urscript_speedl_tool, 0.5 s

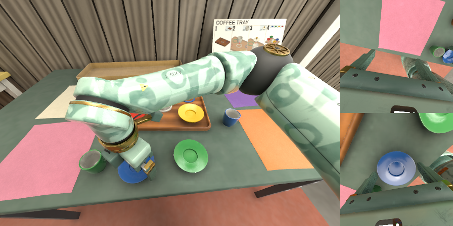R -95 323 123, 1 100 0, 81 -1 -59, 110. L -417 171 90, 0 100 0, 99 0 10, 110. Base. Head -6 46. Camera 353, 0 72 70, 100 0 0

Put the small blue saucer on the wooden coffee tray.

speedl(in_tool([-0.001, -0.001, 0.022, 0.00, 0.00, 0.00]), a=5) # right
rq_move(0) # right
speedl(in_tool([0.000, 0.000, 0.000, 0.00, 0.00, 0.00]), a=5) # left
rq_move(0) # left
set_base([0.000, 0.000, 0.000])
set_head([0.00, 0.00])
